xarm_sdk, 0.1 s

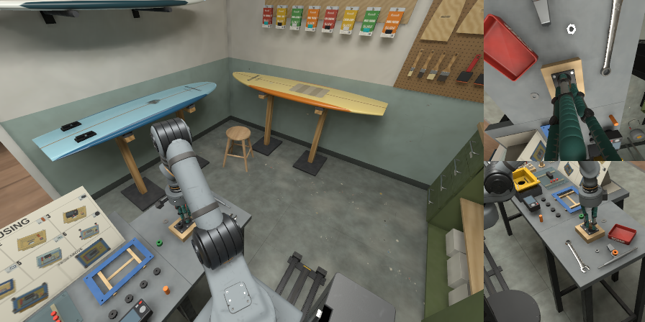R 528 -201 68, 0 0 -100, -87 -50 0, 22. Base. Camera -9 99 853, 46 -63 -63, -81 -59 0
arm.set_servo_cartesian([527.8, -201.3, 67.9, -179.9, 0.0, -60.2])
arm.set_gripper_position(149)
base.move(0.0, 0.0, 0.0)

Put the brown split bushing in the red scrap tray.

arm.set_servo_cartesian([527.8, -201.3, 71.9, -179.8, 0.0, -60.2])
arm.set_gripper_position(82)
